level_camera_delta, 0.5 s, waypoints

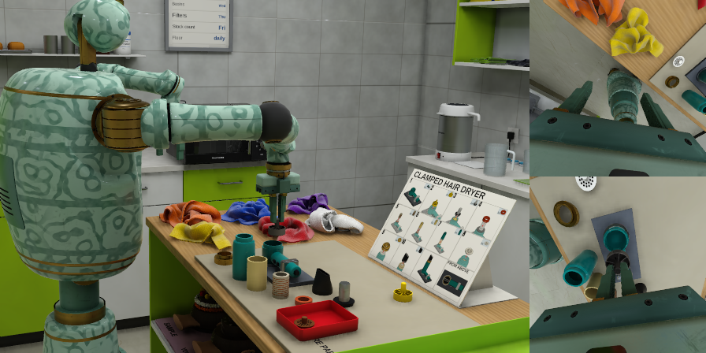R 46 483 1762, 0 100 -1, 92 0 40, 11. L -282 361 2024, 0 100 0, 74 0 -67, 86. Base. Camera 647, 1 21 98, 100 -3 0

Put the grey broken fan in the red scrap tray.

R564485314500500501495 L500500500500500500500 B500500500
